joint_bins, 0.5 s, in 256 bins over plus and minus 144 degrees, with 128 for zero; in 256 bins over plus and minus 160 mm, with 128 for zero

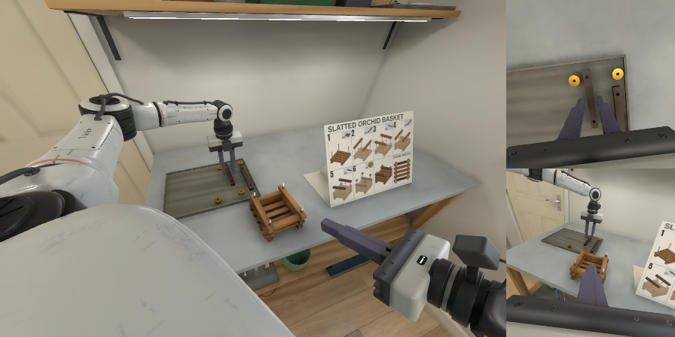R joints 92 43 -108 125 -123 12 -154, 395 75 181, 19 89 -42, 98 -21 0, 0. L joints 91 70 -104 75 93 -78 67, 470 522 42, 0 0 -100, 89 -46 0, 30. Torso joints 391. Base. Head 43 40. Camera 132 58 520, 56 52 -64, 68 -73 0

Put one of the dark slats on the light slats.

128 128 128 128 128 128 128 0 128 127 125 127 129 131 128 60 129 128 128 128 128 128
